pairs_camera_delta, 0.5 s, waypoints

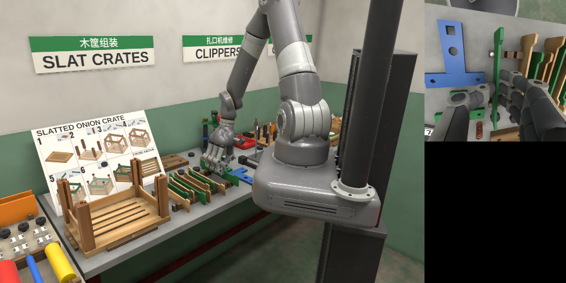R 30 108 1205, -15 97 21, -74 3 -67, 1, tips 0 -11 175, 30 14 177, 0 14 178, -30 14 177. Base. Camera 570, 0 -94 -34

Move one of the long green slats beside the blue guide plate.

position x=+0 y=+11 z=+4 grip=-1 thumb thumb_x=+0 thumb_y=+11 thumb_z=-5 index index_x=+0 index_y=-5 index_z=-1 middle middle_x=+0 middle_y=-7 middle_z=-3 ring ring_x=+0 ring_y=-5 ring_z=-2 | base forward=+0 left=+0 turn_left=+0.0
